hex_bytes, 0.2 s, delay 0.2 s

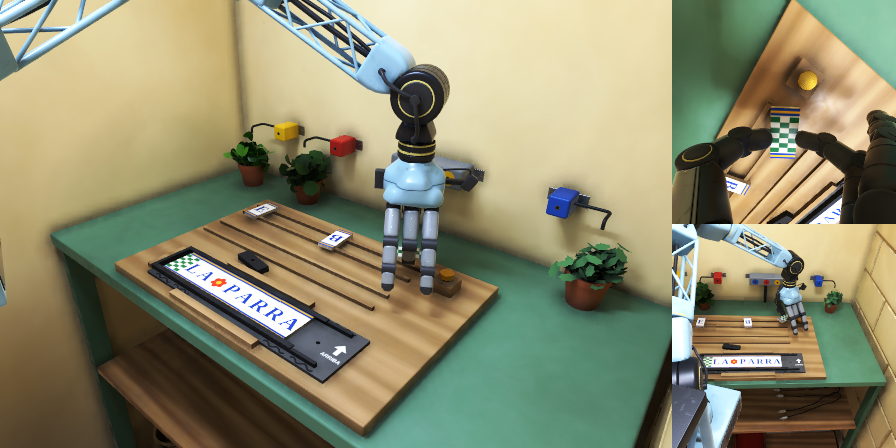R 131 436 761, 0 100 -1, -16 -1 -99, 27, tips 0 -26 158, 30 111 167, 0 24 160, -30 111 167. Camera 1330, 0 45 89, 100 -1 0

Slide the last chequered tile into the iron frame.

74B8908027D3809428EC180080080080080C7FB800800800800800800
